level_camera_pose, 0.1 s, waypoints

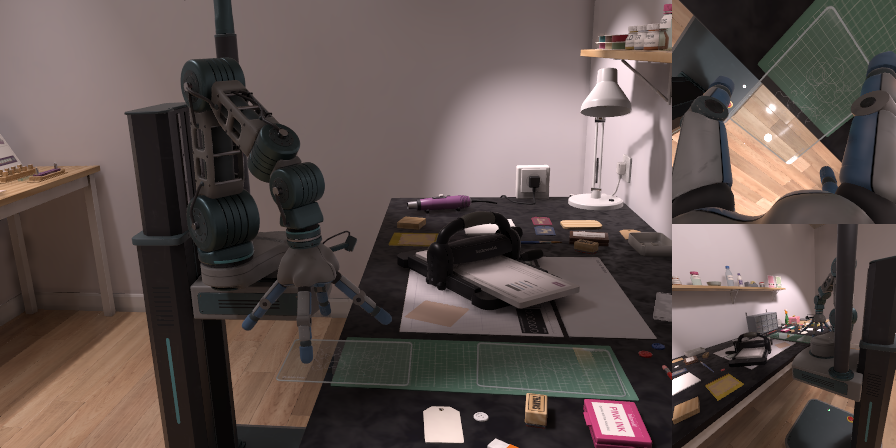R -58 472 1003, 7 100 -2, -15 -1 -99, 160, tips 0 -94 157, 124 0 138, 0 93 157, -124 0 138. Base. Camera 534, -1 27 96, 100 5 0
R486618501507600498485499401160t500500500i500500500m500500500r500500500 B500500500

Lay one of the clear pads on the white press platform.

R486625500508600499485500401160t500500501i501500500r499500499
